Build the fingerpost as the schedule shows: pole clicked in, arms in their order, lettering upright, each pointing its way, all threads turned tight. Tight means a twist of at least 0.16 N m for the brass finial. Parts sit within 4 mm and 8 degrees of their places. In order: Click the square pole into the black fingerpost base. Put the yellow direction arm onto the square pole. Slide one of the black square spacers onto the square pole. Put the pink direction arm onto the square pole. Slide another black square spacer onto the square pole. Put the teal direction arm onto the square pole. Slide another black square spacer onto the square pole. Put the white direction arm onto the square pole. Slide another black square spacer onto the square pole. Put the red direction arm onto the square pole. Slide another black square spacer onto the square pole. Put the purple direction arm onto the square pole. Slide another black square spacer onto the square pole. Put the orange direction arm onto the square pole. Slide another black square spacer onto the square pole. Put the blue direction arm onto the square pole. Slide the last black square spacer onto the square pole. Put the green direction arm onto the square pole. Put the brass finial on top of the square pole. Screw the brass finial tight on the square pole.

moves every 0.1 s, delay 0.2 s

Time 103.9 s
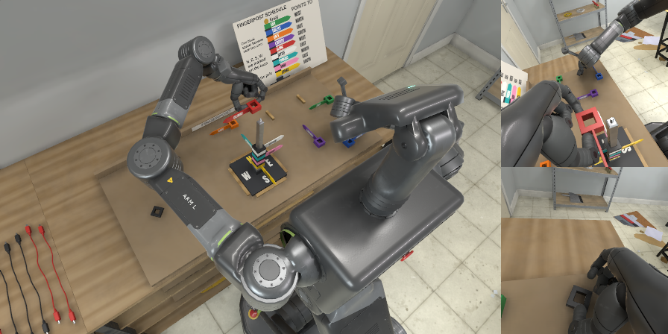C558 R602741461497590543600500508027t516518606i516576608m506544574r490540566l479539560e644688399 L501672410524591465417500444016t517475607i517433608m506455563r490457556l478458551e449644342

R499513498 L513500481498501499500
R500512498 L510500484499501499500
R499508498 L506504489
R500505499 L503509494
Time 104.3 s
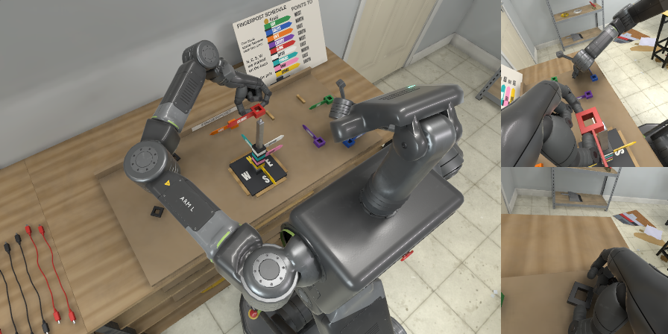C558 R601744461497590543600500508027t516518606i516576608m506544574r490540566l479539560e643690398 L505673405524590463417500445016t517475607i517433608m506455563r490457556l478458551e447645340

L501511497499500500500
L500511499
L500512499
L500513499
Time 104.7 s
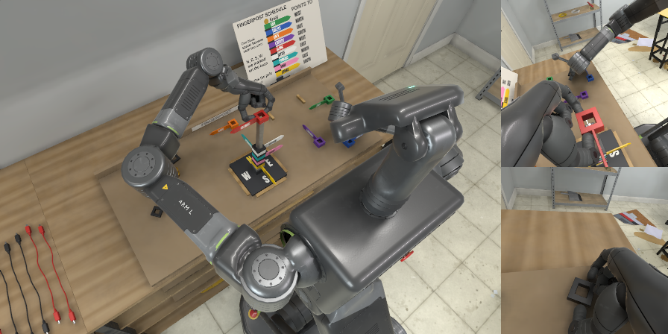C558 R601747460497590543600500507027t517518606i516576607m506544574r490540566l479539560e642691398 L507676403524589462416499445016t517475607i517433608m506455563r490457556l478458551e445647339

L500518499e499506498
L500527498
L500536498
L500544498500501500500
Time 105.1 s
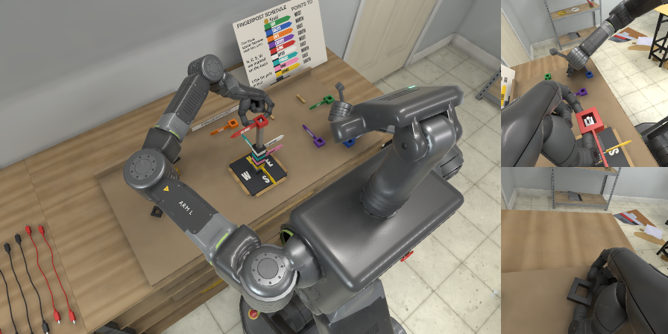C558 R601747460497590543600500507027t517518606i516576607m506544574r490540566l479539560e642691398 L507682403524589462416499445016t517475607i517433608m506455563r490457556l478458551e446650339

L500546498
L500543498e503520498
Ri500500501 L500532498501500500500
Rt499500501 L500520498
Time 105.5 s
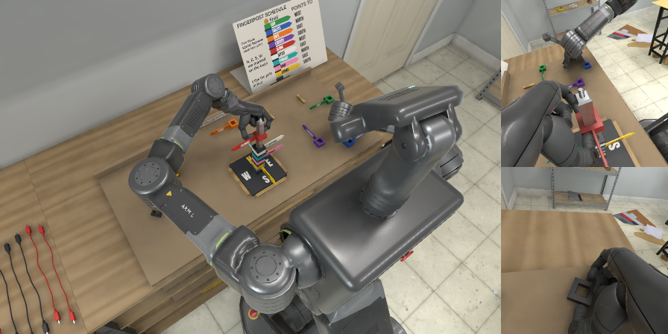C558 R601747460497590543600500507027t517518606i516576607m506544574r490540566l479539560e642691398 L506699403524589461416499446016t517475607i517433608m506455563r490457556l478458551e446659338

L500509498
hold
hold
hold
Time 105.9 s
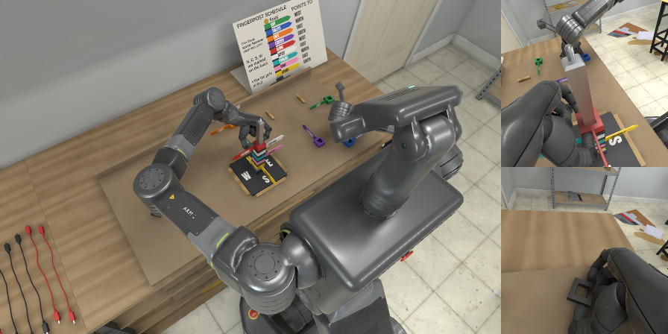C558 R601747460497590543600500507026t516518607i516575608m506544574r490540566l479539560e642691398 L506708403524589462416500446016t517475607i517433608m506455563r490457556l478458551e447663338

Rt501505500i501495500 L500498499t500494498i501507498
R499501499 Lt500500501i500501500
Ri501495500 Lt500501500i500499500
R500501499i500495500 L499496500t500502500i500498500
R501501499500500500500i500495500 L495489507t500503500i500498500
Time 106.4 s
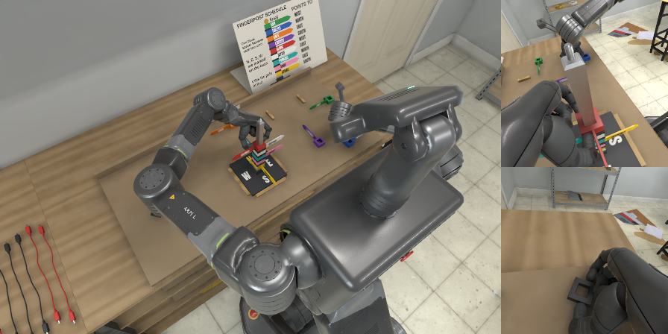C558 R601747460497590543600500508022t517521607i517571608m506544574r490540566l479539560e642691398 L506708403524589462416500446017t517476607i517432608m506455563r490457556l478458551e447663338

Rt499500500i500495500 L487483514t500503500i500497500
Rt499501499i500497499 L471487511500496500500t499506500i499494500m500501504r500500503l501502502
Rt499506498i501494497m500500498r500501498l500501498 L455498502500492500500t499504499m500502507r500501504l500501503
Rt500511497i502491496m500500497r500500497l500500497 L444509485500488500500t499502499m500502507r500502507l501502505e473502467
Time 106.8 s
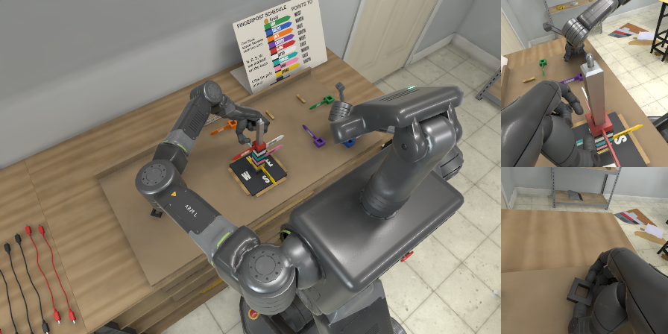C558 R601747460496590544600500508020t517521607i517567608m506544574r490540566l479539560e642691398 L503704406524589462416500446022t517479607i517429608m506455563r490457556l478458551e448661340

R499498499t500511497i502490496m500500497l501500497 L442518470500486500500m500500506l500501503e466505452
R500488498t500512497i502488496m500500497r500500497l501500497 L442522461500485500500m500500505r500500504e466508443
R497475497499497501500t500510497i501489496m500500497r500500497 L444522460501485500500r500500502l500500502e472509443
R487464492491488508500t500505498i501492497m500500497l500500498 L443521461501485500500r500500502e478507445
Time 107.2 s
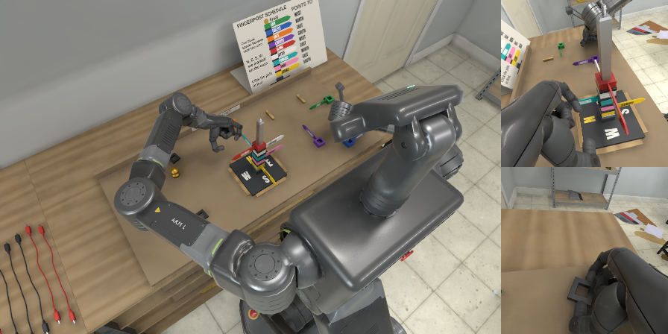C558 R601747460496590543600500508017t517523606i518567608m506544571r491540563l479539557e642691398 L481709400530589467427499432026t516482606i516425608m506457571r490459563l478460556e439662328

R476459485481478515500t500504498i501494497m500500497r499500497l500500498 L443522461500485500500e484506447
R466457479478470515500t500505498i501493497m500500497l500500498 L443523461500485500500r500500502l500500502e488505451
R460456477481466511500t500506498i501492497m500500497r500501497l500501498 L443523461500485500500e492504453
R456457475488465505500t500507497i501490496m500500497r500501498l500501498 L443522461500485500500e495503457
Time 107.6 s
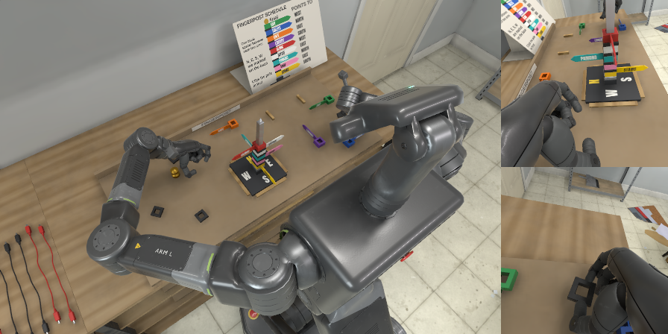C558 R594733456477594525595516526017t517524607i517568608m506544567r490540560l479539554e648683399 L458718385537590475443500418026t516482606i516425608m506457574r490459565l478460558e429665305

R455457474495466502500t500508497i502489496 L443522462500485501500l501501501e497502463
R455458473499467501500t500509496i502488495m500501498r500501499l500501499 L446526464500485501500e499502470
R455458473500467501500t501511496i503487495l500501499e480495518 L452529467500486500500
R455457473500467500500r500501499e479483524 L466530477500489500500
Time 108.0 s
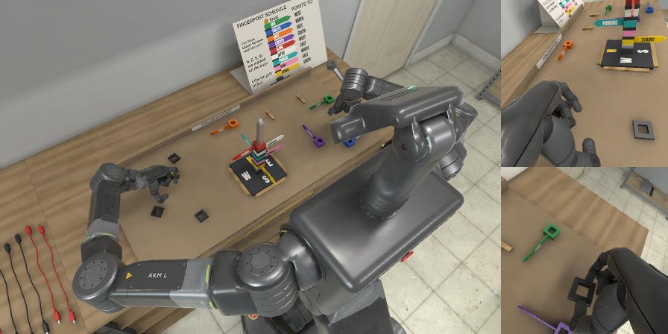C558 R576716445466594498572527564017t517524607i517568608m506544564r490541557l479540552e648677403 L435728370541590483462500407026t516482606i516425608m506457574r490459566l479461560e427666287

R455458474499467500500i502487494r499501499l500501499e477475527 L481527487500492500500
R455458474499467500500e473473527 L492517495
R456459474499467501500e471471525
R456458474500468501500e468469524 L501500500500500501500
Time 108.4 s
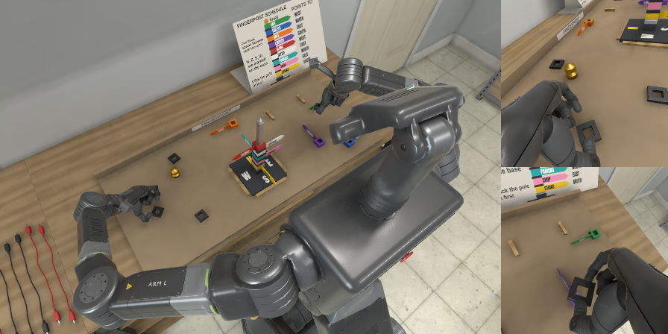C558 R557699433471594483535527590017t517524607i518567608m506545563r490542556l478542551e639671412 L422740361543589490476500403026t516482606i516425608m506457574r490459566l479461560e427669281

R456458474500468501500e464469521
R454459472500467501500e460471519
R453461471501468503500t501509496i502489495r500501499e460472515
R455471470506472513500t501510496i502488495e477489508
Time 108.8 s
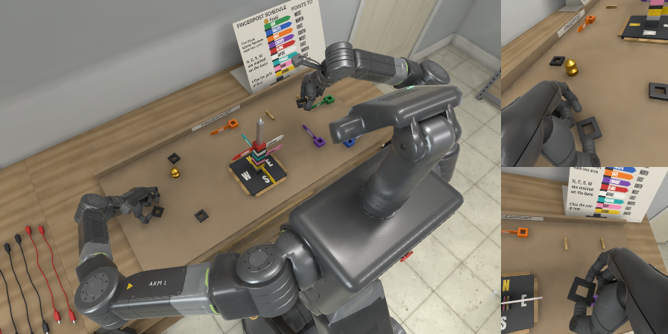C558 R539682422482594472491527596017t517524607i517567608m506545563r490542556l478542551e625660422 L422740361543590490476500403026t516482606i516425608m506457574r490459566l479461560e428670281

R458480470511476524500t500511495i502487494r500501500
R466493474510481525500e499522497
R476500481507487520500
R487503490503494512500 L501498500
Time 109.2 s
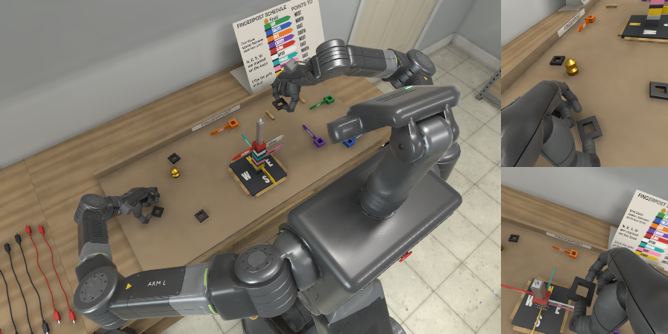C558 R520672410474593474452511587017t517524607i517567608m506545563r490543556l478542551e614654426 L422741361543590490476500403026t516482606i516425608m506457574r490459566l479461560e428670281

hold
Rt501509496i502489495
Rt500505498i501492497
Rt500504498i501493498
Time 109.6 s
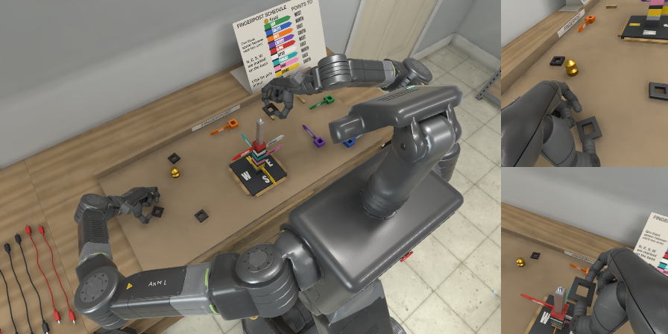C558 R514672407464590476444500583017t517524607i517568608m506545563r490543556l478542551e614660425 L422740361543590490476500403026t516482606i516425608m506457574r490459566l479461560e428670281

hold
Rt500504498
R502500500i501493497 L502499501
L503498501
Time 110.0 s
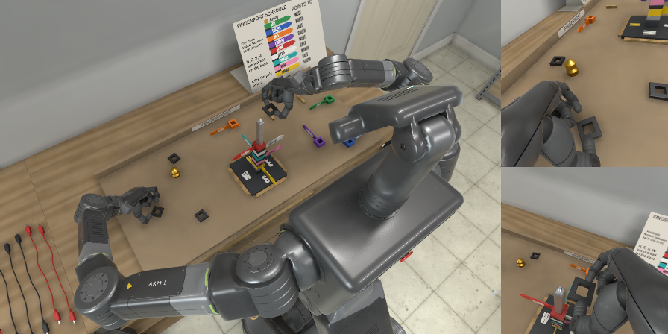C558 R515672407463590476444500583018t517524607i517568609m506545563r490543556l478542551e615660425 L422740361543590490476500403026t516482606i516425608m506457574r490459566l479461560e428670281

hold
hold
hold
R494499494
R486500489499500500500 L501499500
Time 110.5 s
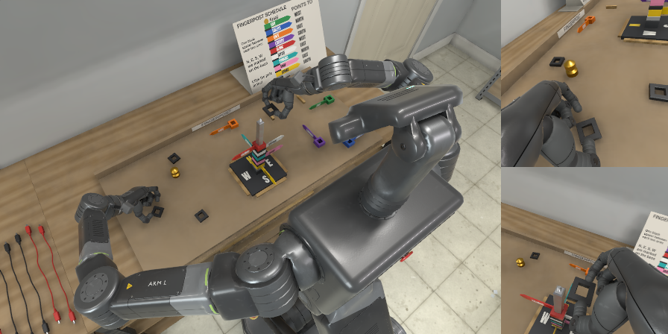C558 R515673407463590476444500583018t517524607i517568608m506545563r490543556l478542551e615660425 L422740362543590490476500403026t516482606i516425608m506457574r490459566l479461560e428670281

R483500487
R485501489499501501500
R492504493
R498508497
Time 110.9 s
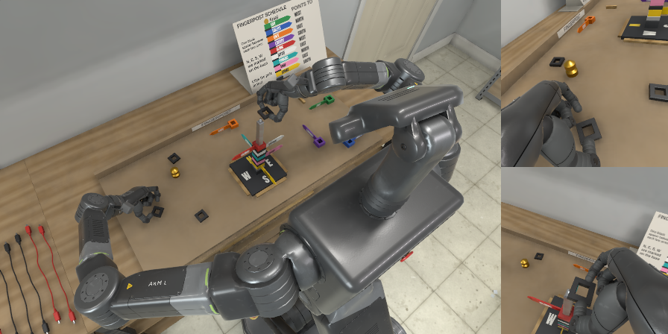C558 R510673404464590475444501583018t517524607i517568608m506545563r490543556l478542551e608661426 L422740362543590490476500403026t516482606i516425608m506457574r490459566l479461560e428670281

R501510498
R502511499
R501512500
R501513500
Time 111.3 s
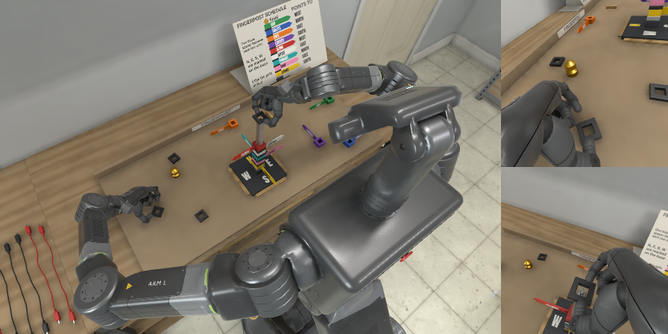C558 R507676402463589475445501583018t517524607i517568608m506545563r490543556l478542551e605663426 L422740362543590490476500403026t516482606i516425608m506457574r490459566l479461560e428670281

R501517499
R502522499
R502530500
R501537500
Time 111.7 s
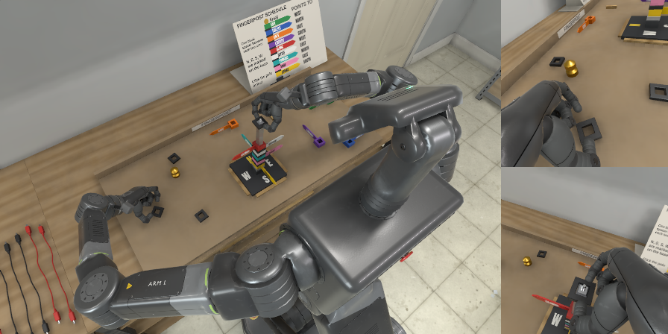C558 R507682402463589475445501583018t517524607i517568608m506545563r490543556l478542551e607667425 L422740362543590490476500403026t516482606i516425608m506457574r490459566l479461560e428670281

R501538500e509517492
R501535499e508515493
R501527499
R502517499
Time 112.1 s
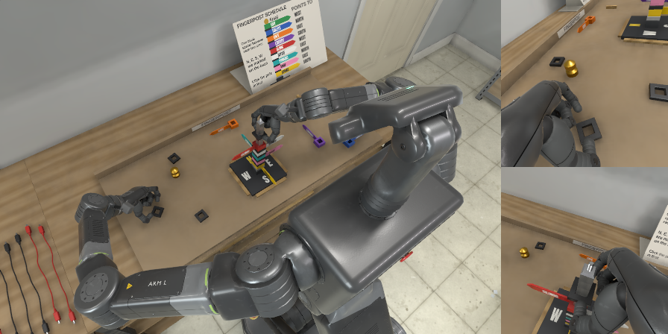C558 R507696402463589474445501583018t517524607i517568608m506545563r490543556l478542551e611674422 L422740362543590490476500403026t516482606i516425608m506457574r490459566l479461560e428670281

R501507499
R501502500
hold
Rt500505498i501492497
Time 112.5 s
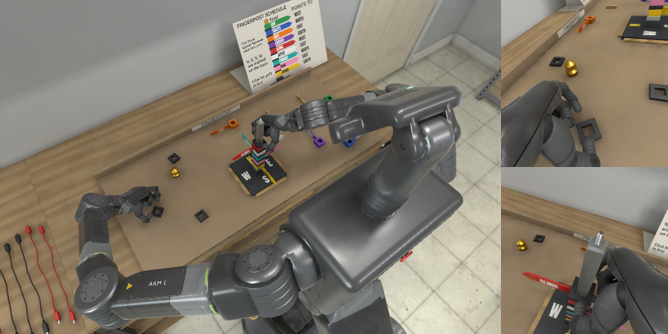C558 R507704402463589474445501583018t517524607i517568608m506545563r490543556l478542551e613678420 L422740362543590490476500403026t516482606i516425608m506457574r490459566l479461560e428670281

Rt500504498i501493497
Rt500502499i501496499
R501498500t499500500i500499500
Rt500499500i500501500
Rt500498500i500502500
R505494502t500497500
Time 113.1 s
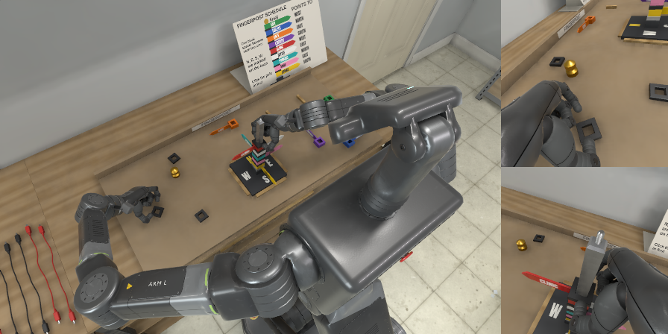C558 R507704402463589474445501583018t517524607i517568609m506545563r490543556l478542551e613678420 L422740362543590490476500403026t516482606i516425608m506457574r490459566l479461560e428670281

R512485507t500497500i500502500
R525484515499504497500t499496500i499505499m500499504r500498503l500499503
R539492522497511492500t499498499i499504499m500498507r500497504
R546506525493520484500t499500499m500499509r500499505l501498506
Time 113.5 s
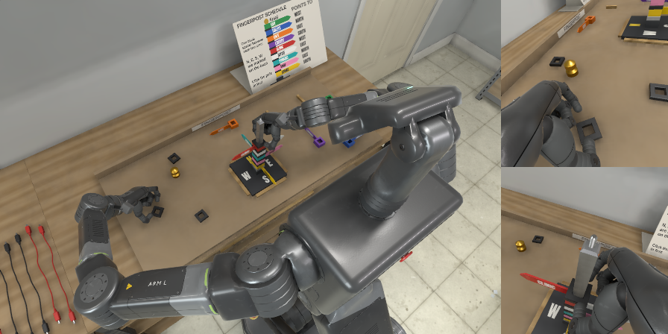C558 R509702403462589475445501583022t517521607i517571609m506545563r490543556l478542551e615676420 L422740362543590490476500403026t516482606i516425608m506457574r490459566l479461560e428670281

R546519525487528476500r500499503l500499503e503488503
R544527523486533478500m500501504r500500502l500500503e501495501
R544530521491536487500m500500502r500500502l500500502e514501495
R546532519496537495500m500500502r500500502
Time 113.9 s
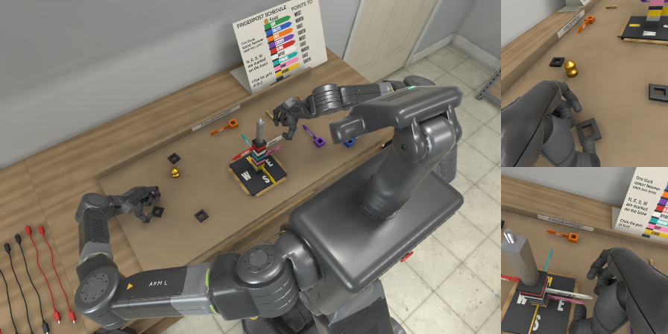C558 R526704412474593473469518593025t516519606i516574608m506543572r490541561l478540556e622670420 L423740362543590490476500403026t516482606i516425608m506457574r490459566l479461560e428670281

R549532519499538498500r500500502
R549531519501538500500r500500502l501500501
R547531519502538500500r500500502
R543533517509539500500r500500502
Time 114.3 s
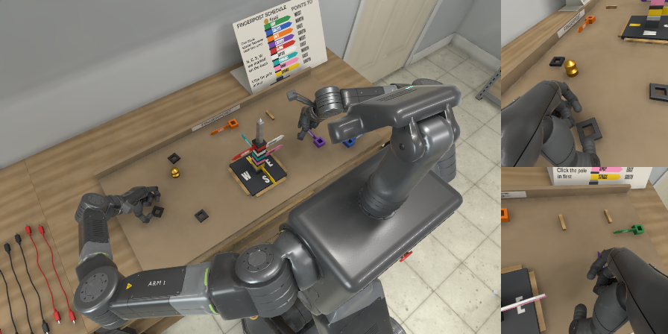C558 R544716421472593478522529593025t516519606i516575608m506543574r490540563l478540558e631671417 L423740362543590490476500403026t516482606i516425608m506457574r490459566l479461560e428670281

R538535513521539500500l500499501
R529534508526534498500e491528492
R517532504523525497500
R508524501516516497500
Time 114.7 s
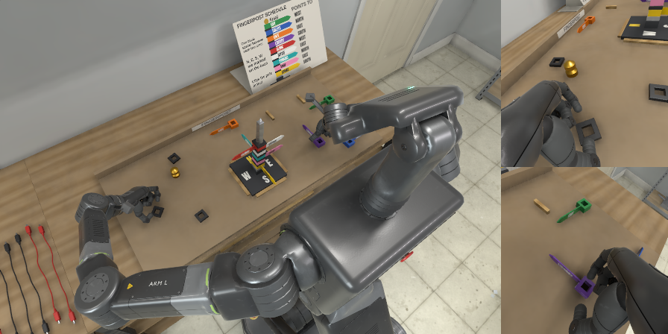C558 R562730429466594509568518571025t516519606i516575608m506543574r490540566l479540559e638676411 L423740362543590490476500403026t516482606i516425608m506457574r490459566l479461560e428670281

R502512499
R500502500
R500499500501500500500
hold
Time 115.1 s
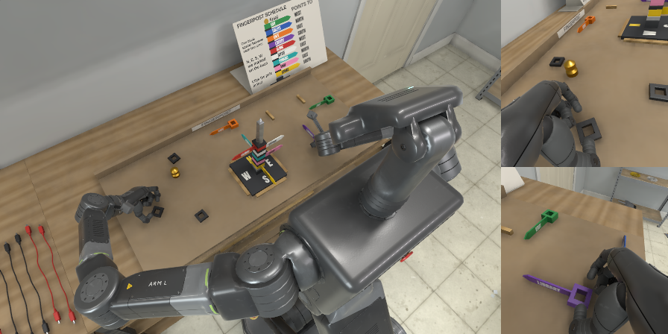C558 R567740431475589538584501554025t516519606i516575608m506543574r490540566l478539559e633685408 L422740362543590490476500403026t516482606i516425608m506457574r490459566l479461560e428670281

hold
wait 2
R500500500
hold
hold
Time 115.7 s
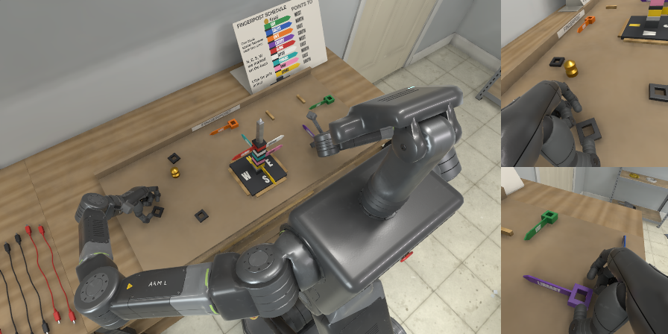C558 R567740432475589538584500554025t516519606i516575608m506543574r490540566l478539559e633686408 L423740362543590490476500403026t516482606i516425608m506457574r490459566l479461560e428670281

R500499499
hold
R500499500
R500500500
R501505500
R501510500
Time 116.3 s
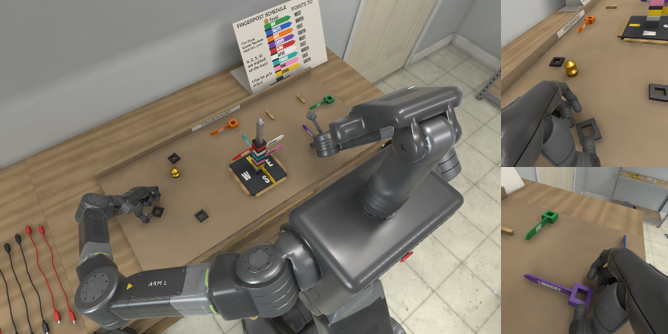C558 R567740432475589538584500554025t516519606i516575608m506543574r490540566l478539559e632686408 L423740362543590490476500403026t516482606i516425608m506457574r490459566l479461560e428670281

R501513500
R501512500
R501508500
R501504500
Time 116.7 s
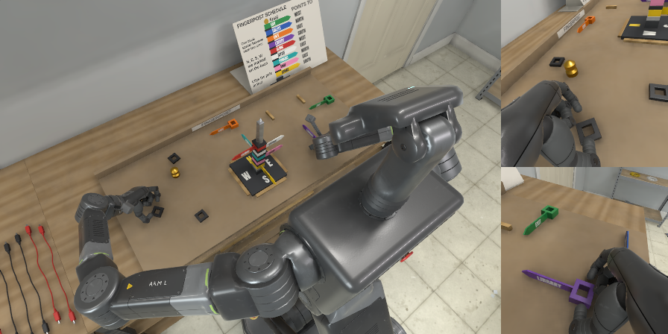C558 R567744432475589538584500554025t516519606i516575608m506543574r490540566l478539559e632687408 L423740362543590490476500403026t516482606i516425608m506457574r490459566l479461560e428670281

hold
hold
R500500500
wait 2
R501500500t501504500i501495500
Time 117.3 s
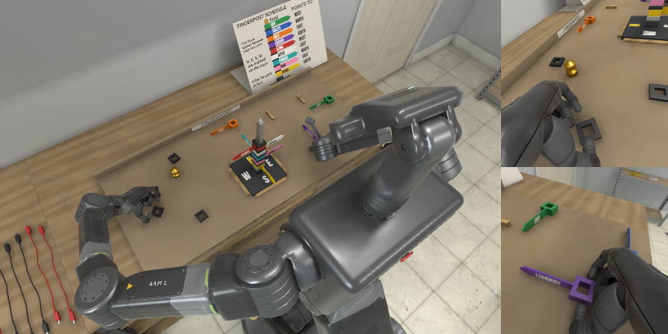C558 R567746432475589538584500554025t516519606i516575608m506543574r490540566l478539559e632688407 L423740362543590490476500403026t516482606i516425608m506457574r490459566l479461560e428670281

hold
Ri501495500
R501500500i500495500
Rt500502500i500495500
Rt500503500i499500500
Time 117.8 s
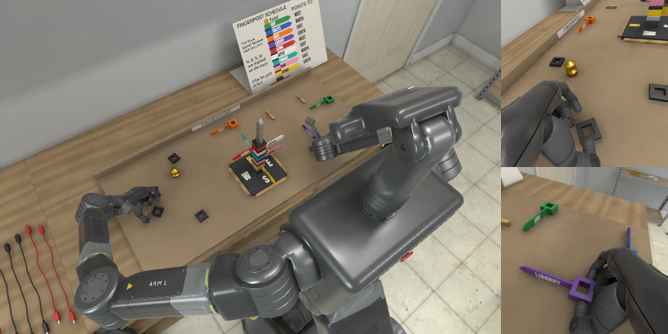C558 R567746432475589538584500554019t517523606i517570608m506543574r490540566l478539559e632688407 L423740362543590490476500403026t516482606i516425608m506457574r490459566l479461560e428670281

Rt500502499i501497498m500500499
Rt500507498i501492496m500500497r500500497l501501498
Rt500510497i502488495
R500497500t501510497m500500497r500500497l501501497
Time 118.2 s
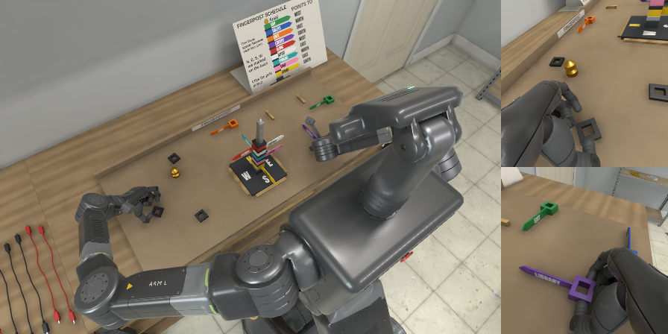C558 R567746432475589538584500554017t517524606i517568607m506543574r490540566l478539559e632688407 L423740362543590490476500403026t516482606i516425608m506457574r490459566l479461560e428670281

R500486500500499500500t501511496i502488495m500500497r500500497
R499473500498496501500m500500497l500500498e507485506
R495465500492484509500m500500497r500500497l500500498e527465505
R491462499485472516500i502487495m500500497l500500498
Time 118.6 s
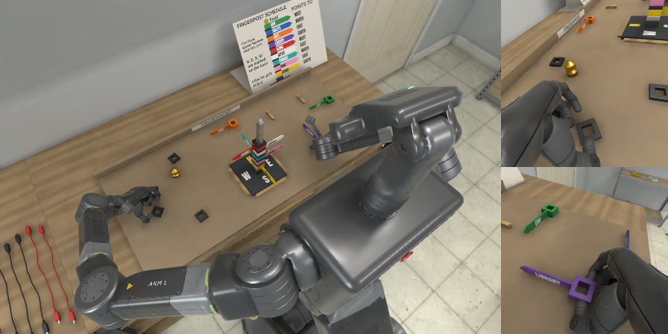C558 R566743432475589538583500555016t517525606i517567608m506543570r490540562l479540556e632688407 L423740362543590490476500403026t516482606i516425608m506457574r490459566l479461560e428670281

R488461498479465519500m500500497r500501497l500501498
R485460498477462517500
R482458498484460511500t500511496m500500497r500501497l500501498
R480457498493460506500
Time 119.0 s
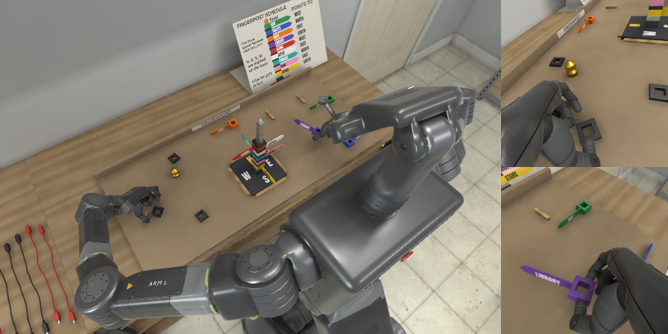C558 R561728430449586503555530578016t518525607i517567608m506544566r490541559l478541554e647669407 L423740362543590490476500403026t516482606i516425608m506457574r490459566l479461560e428670281

R478459497498460502500
R478460497500460501500m500501499r500501499l500501499
R478460496500460501500
R479461495500460501500
